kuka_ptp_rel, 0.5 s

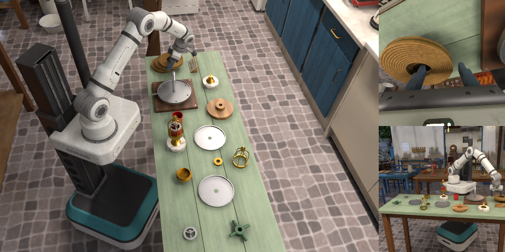R joints -74 49 83 24 63 45, 145 579 57, -41 -10 -91, 25 -97 -1, 68. Torso joints 499. Base. Camera 786 -715 1239, -24 59 -77, 92 38 1

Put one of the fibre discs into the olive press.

PTP_REL {A1 0.06, A2 -0.11, A3 0.13, A4 0.01, A5 0.00, A6 -0.08}
GRIP(14.6)
